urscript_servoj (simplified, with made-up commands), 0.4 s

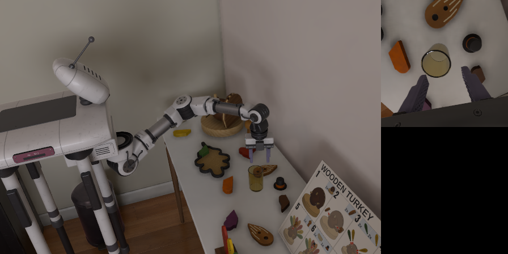R joints -26 109 88 78 -109 -97 56, 798 -145 162, -1 1 -100, 95 -32 -1, 57. Torso joints 611. Base. Camera 324 -1350 1144, 14 84 -52, 96 -24 -12
servoj([-0.4606, 1.9083, 1.5311, 1.3667, -1.8954, -1.6847, 0.9694])
rq_move(123)
set_torso([0.611])
set_base([0.000, 0.000, 0.0000])

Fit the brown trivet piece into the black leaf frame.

servoj([-0.1984, 1.8346, 1.6410, 1.1153, -1.8312, -1.6334, 0.8395])
